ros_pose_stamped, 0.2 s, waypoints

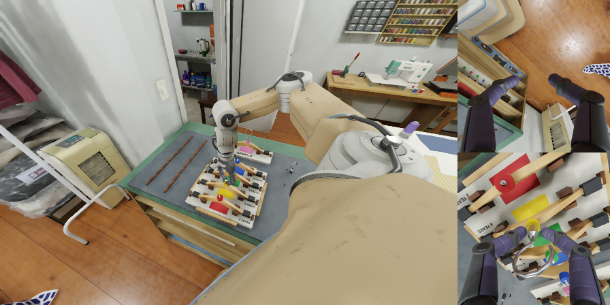R 342 -352 118, 0 0 -100, 98 -19 0, 19, tips 0 -18 146, 0 17 146. L 375 249 228, -1 0 -100, 39 92 0, 41, tips 0 29 146, 0 -29 146. Base. Head -48 43. Camera 72 -63 649, 49 -55 -68, -75 -67 0
right_pose: {position: {x: 0.3424, y: -0.3523, z: 0.1180}, orientation: {x: -0.773, y: -0.635, z: -0.001, w: 0.001}}
right_gripper: {position: 0.0185}
right_thumb: {thumb_x: 0.0000, thumb_y: -0.0177, thumb_z: 0.1457}
right_index: {index_x: 0.0000, index_y: 0.0175, index_z: 0.1460}
left_pose: {position: {x: 0.3746, y: 0.2490, z: 0.2277}, orientation: {x: -0.201, y: -0.979, z: -0.001, w: 0.003}}
left_gripper: {position: 0.0413}
left_thumb: {thumb_x: 0.0000, thumb_y: 0.0290, thumb_z: 0.1458}
left_index: {index_x: 0.0000, index_y: -0.0288, index_z: 0.1462}
base: {forward: 0.0000, left: 0.0000, turn_left: 0.000}
head: {pan: -0.842, tilt: 0.749}

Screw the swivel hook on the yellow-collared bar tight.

right_pose: {position: {x: 0.3415, y: -0.3521, z: 0.1185}, orientation: {x: -0.699, y: -0.715, z: -0.001, w: 0.001}}
right_gripper: {position: 0.0201}
right_thumb: {thumb_x: 0.0000, thumb_y: -0.0181, thumb_z: 0.1460}
right_index: {index_x: 0.0000, index_y: 0.0181, index_z: 0.1468}
left_pose: {position: {x: 0.3746, y: 0.2490, z: 0.2277}, orientation: {x: -0.202, y: -0.979, z: -0.001, w: 0.003}}
left_index: {index_x: 0.0000, index_y: -0.0294, index_z: 0.1462}
